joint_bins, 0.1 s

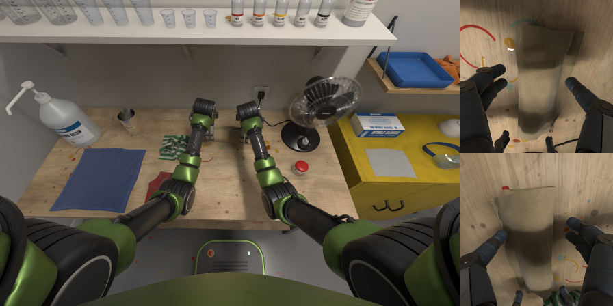R joints -17 26 83 -14 -71 -160, 668 -73 961, 1 0 -100, -100 6 -1, 88, tips 0 -53 146, 12 51 147, -12 52 147. L joints -13 27 82 -7 -69 -170, 683 96 963, 0 0 -100, 100 -5 0, 88, tips 0 53 146, 12 -52 146, -12 -51 147. Torso joints 686. Base. Head 0 58. Camera 104 0 1677, 53 0 -85, 0 -100 0

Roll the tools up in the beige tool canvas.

128 127 127 128 130 129 178 128 128 128 128 128 128 128 128 128 128 128 126 128 130 128 177 128 128 128 128 128 128 128 128 128 128 128 128 128 128 128
